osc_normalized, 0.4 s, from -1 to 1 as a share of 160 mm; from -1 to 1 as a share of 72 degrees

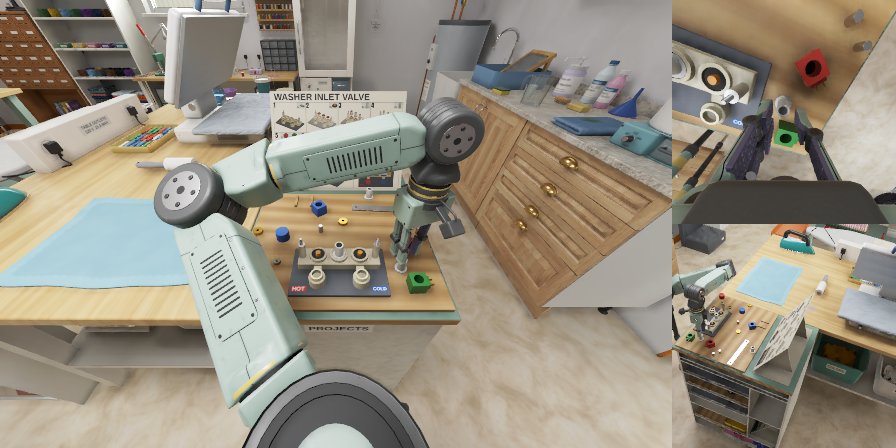R 545 -149 76, 0 0 -100, 34 -94 0, 28. Base. Head 0 43. Camera 239 0 435, 73 0 -68, 0 -100 0

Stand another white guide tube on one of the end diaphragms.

[0.001, 0.003, -0.016, 0.000, 0.000, 0.000, 0.54, 0.000, 0.000, 0.000, 0.000, 0.000]
